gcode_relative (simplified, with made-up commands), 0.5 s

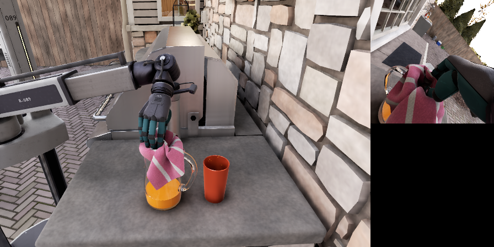R 670 270 223, 9 -23 -97, 54 -80 24, 23, tips 15 29 122, 21 66 123, 4 66 123, -13 66 119, -28 68 108. Camera 1094 -80 564, -60 65 -46, 74 68 -1

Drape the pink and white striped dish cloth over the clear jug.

G91 G1 X-3.9 Y-3.2 Z9.2 A0.0 B0.0 C0.0 S22.5
